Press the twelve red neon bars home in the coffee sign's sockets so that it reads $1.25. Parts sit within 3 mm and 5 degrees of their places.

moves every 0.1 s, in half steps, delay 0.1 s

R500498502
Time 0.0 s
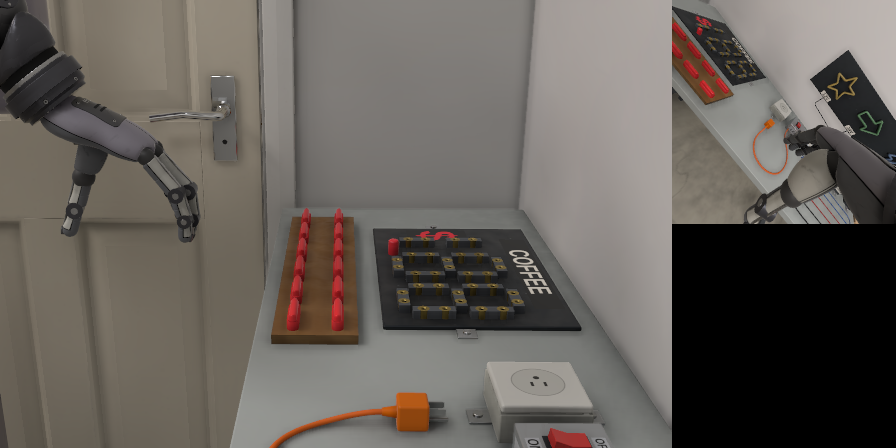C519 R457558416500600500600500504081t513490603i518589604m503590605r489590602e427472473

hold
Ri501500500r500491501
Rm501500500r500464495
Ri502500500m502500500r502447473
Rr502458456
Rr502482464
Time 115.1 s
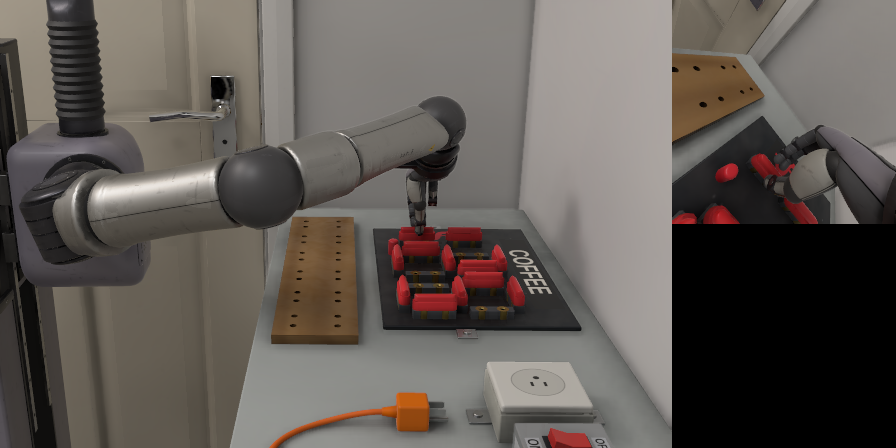C519 R531599539501600503497497600019t512522604i515553605m503553606r491536547e480563465

R483402492498516500500i503507500r501499505e483460494
R468398483498532502500i502502500m501502500r501499504
R451418473498552502500i502501500r500499503
R439450464500566502500r500500502
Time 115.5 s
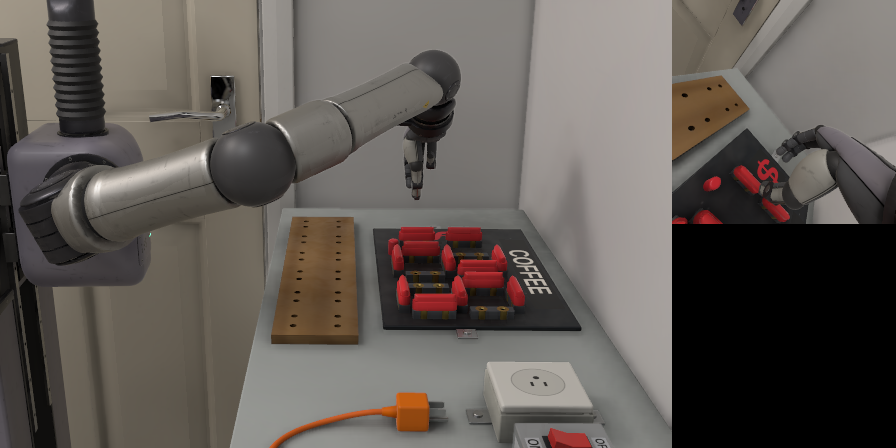C519 R528583538501600502505498600037t512514604i519564605m505564606r492534553e477557464

R434478461500576502500
R434492461500580502500r500500501e421464431
R432498461500582502500e422468442
R430500461500580502500
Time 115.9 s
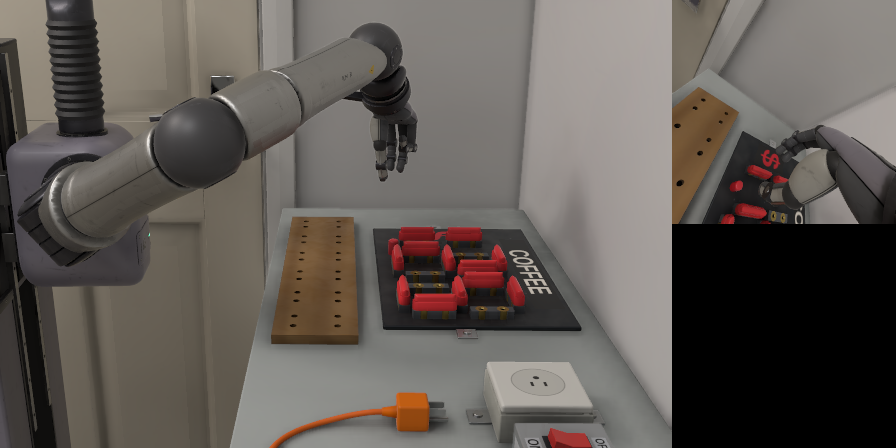C519 R518577531501600501545499589038t512514604i520565605m505564606r492534555e464548452

R434500461500570502500
R441498468500556502500
R462498480500534502500
hold
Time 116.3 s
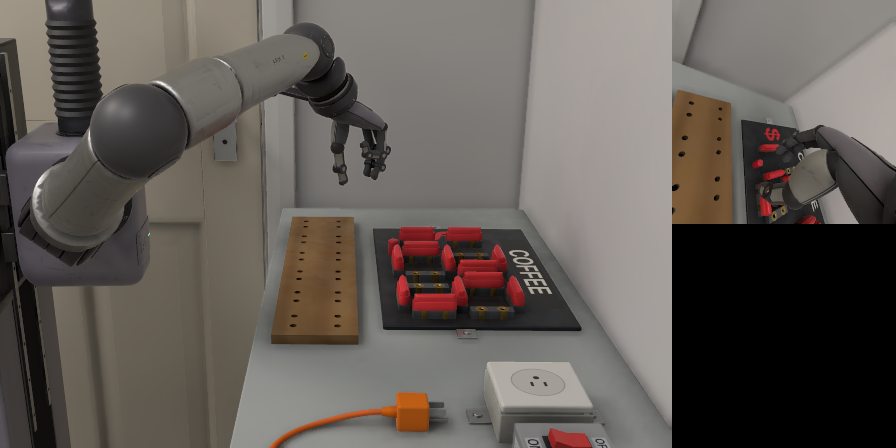C519 R507577524501600500578499563038t512514604i520565605m505564606r492534555e452544444

R494500497
hold
hold
R500500502
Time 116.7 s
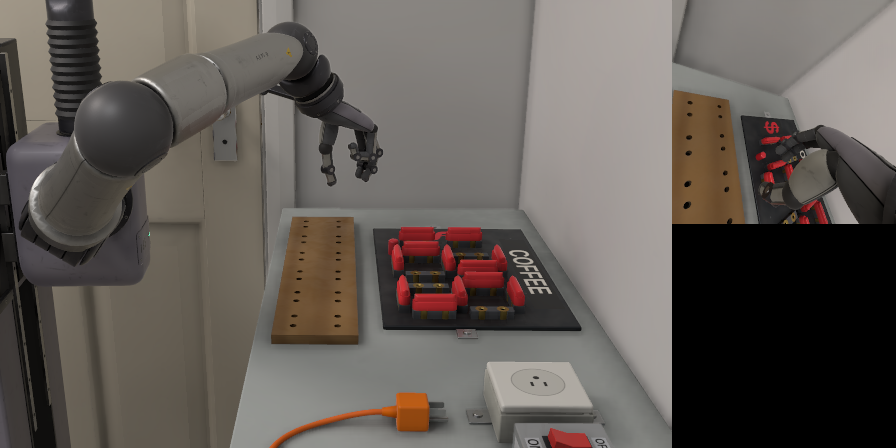C519 R504577523501600500582499557038t512514604i520565605m505564606r492534555e450544443

hold
hold
R500500504
R500500504
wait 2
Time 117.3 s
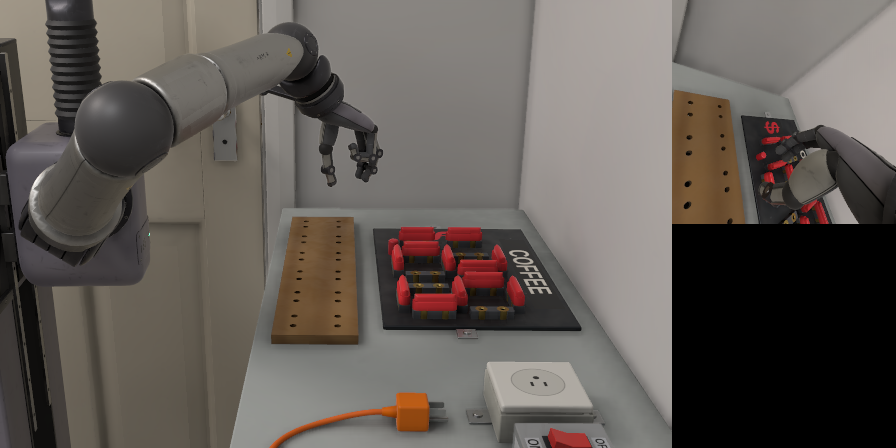C519 R504577523500600500582500557038t512514604i520565605m505564606r492534555e450543444

hold
hold
hold
hold
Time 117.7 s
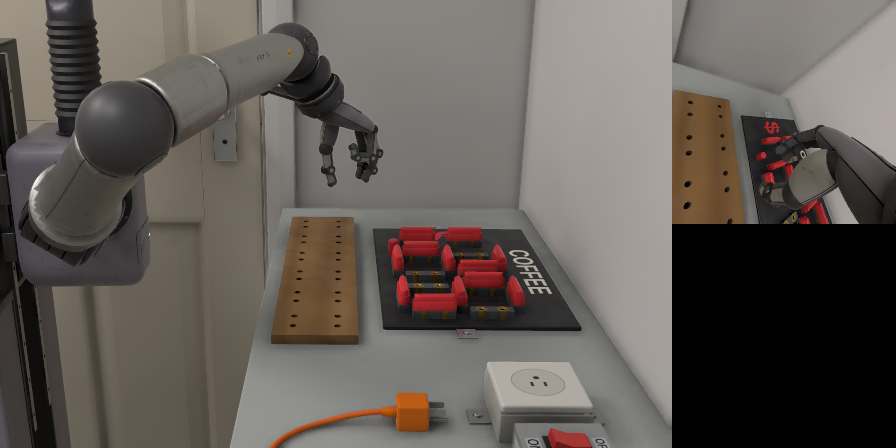C519 R504577523500600500582500557038t512514604i520565605m505564606r492534555e450543444

hold
hold
hold
hold
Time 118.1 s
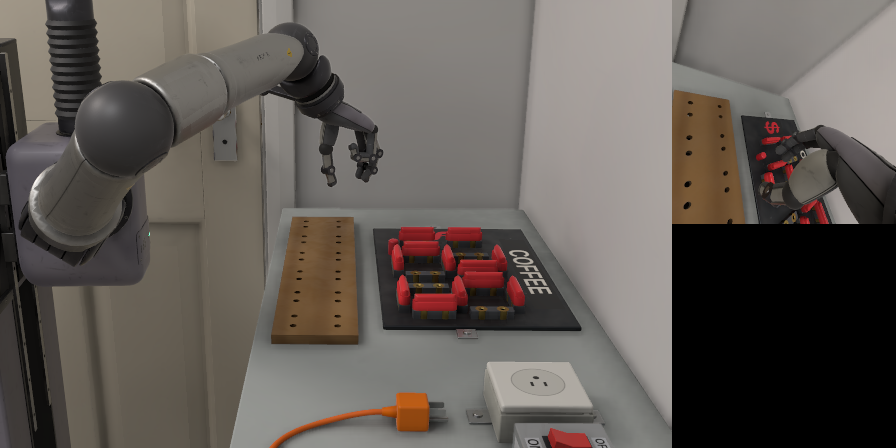C519 R504577523500600500582500557038t512514604i520565605m505564606r492534555e450543444

done
